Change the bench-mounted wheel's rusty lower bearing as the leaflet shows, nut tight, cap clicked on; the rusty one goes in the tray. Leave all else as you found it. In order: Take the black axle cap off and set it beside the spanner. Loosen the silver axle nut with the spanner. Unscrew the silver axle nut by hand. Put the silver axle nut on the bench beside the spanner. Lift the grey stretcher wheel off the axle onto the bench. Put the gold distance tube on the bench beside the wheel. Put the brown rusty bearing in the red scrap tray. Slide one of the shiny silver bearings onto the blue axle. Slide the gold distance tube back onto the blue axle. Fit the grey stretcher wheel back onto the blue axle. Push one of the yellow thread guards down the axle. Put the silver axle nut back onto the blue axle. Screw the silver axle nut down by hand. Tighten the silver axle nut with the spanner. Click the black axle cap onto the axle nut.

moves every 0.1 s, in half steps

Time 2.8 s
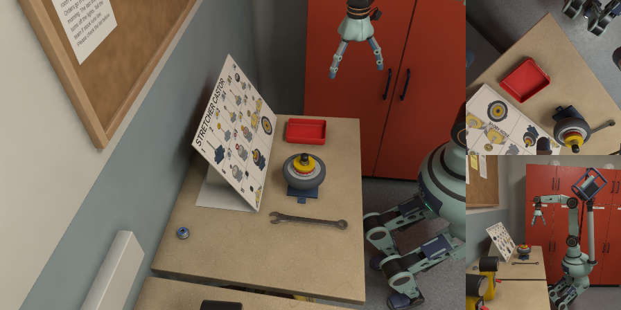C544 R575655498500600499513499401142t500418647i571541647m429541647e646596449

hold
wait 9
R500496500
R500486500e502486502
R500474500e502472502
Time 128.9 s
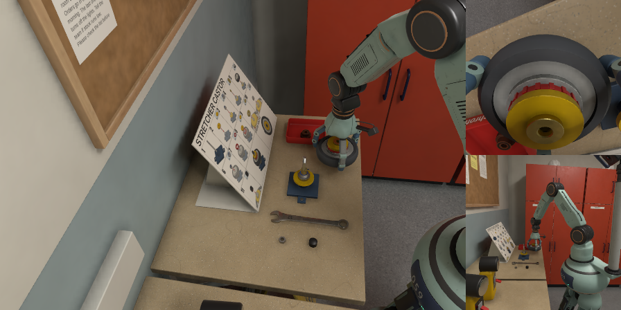C544 R560702455500600500411500454116t500436647i557533647m442534647e583575401

R470414479
R461422472
R452428466
R442438459
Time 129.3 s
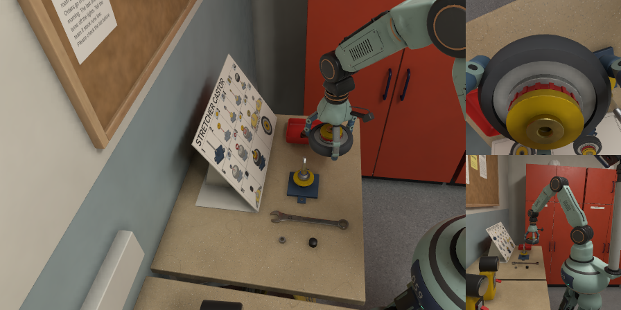C544 R551684449500600501411500454116t500436647i557533647m442534647e585568389

R438446456
R435452454i438465479m562463480
R440462457
R449498462
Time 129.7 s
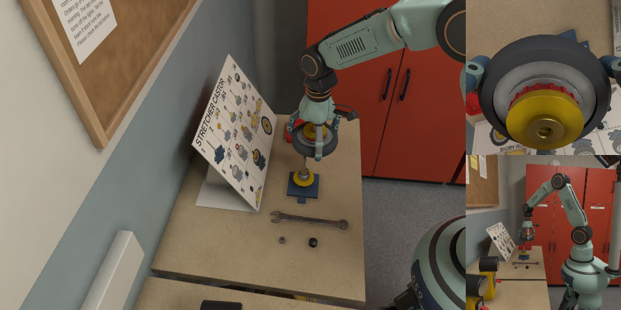C544 R538674439501600501411501454116t500436647i557534647m442534647e583566381

R461534472
R477548486
R493542497
R502536500
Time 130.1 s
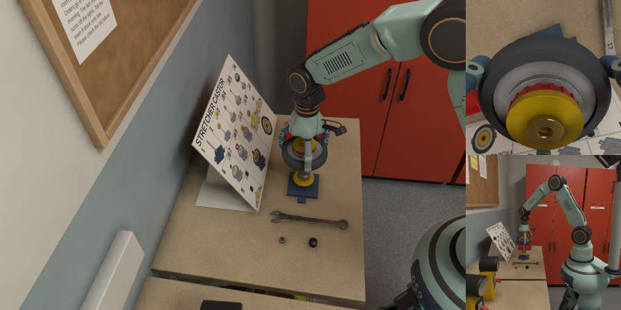C544 R532682435501600500411501454116t500436647i557534647m442534647e578569383

R502528500
R500514500m562464481
hold
hold
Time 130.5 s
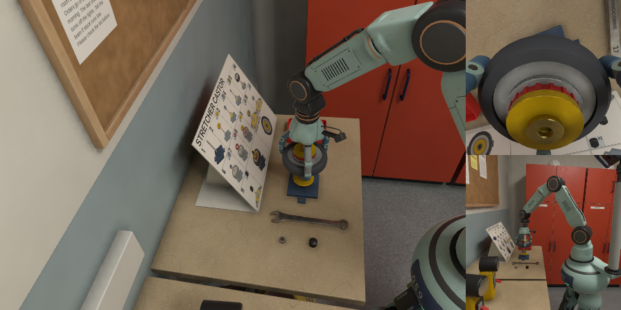C544 R532688435500600500411500454116t500436647i557534647m442534647e577570385

hold
hold
R500506500
R500514498
R500518498
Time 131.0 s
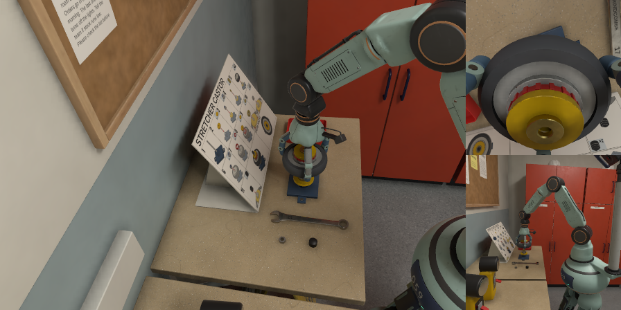C544 R533689435500600500411500454116t500436647i557534647m442534647e576571385

R500518500
R502518500
R502518500
R500520500
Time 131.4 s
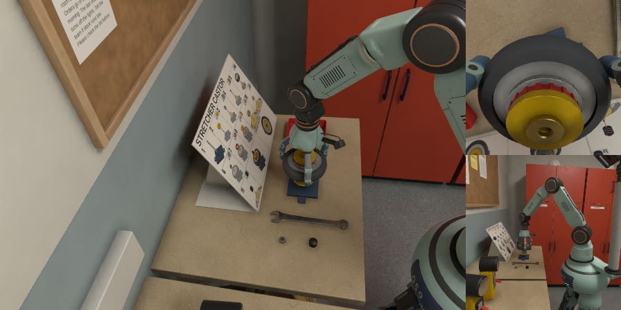C544 R533694435500600500411500454116t500436647i557534647m442534647e574573387

R500520500
R500520500
R500518500
R500516500
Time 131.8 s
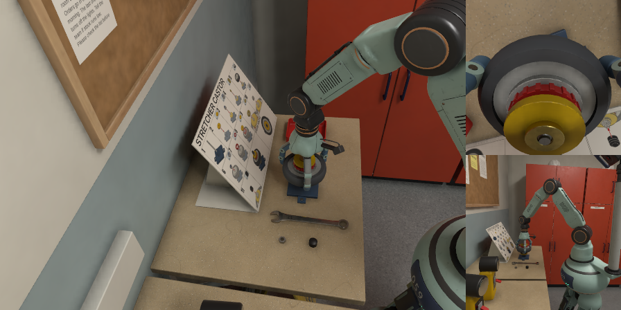C544 R532699435500600500411500454116t500436647i557534647m442534647e572575389

R500516500t500536497i451472490m549472491
R502510500t500512501i482490501m518490502
Rt500499500i501500500m499500500
R500500500t500497500i503501500m497501500
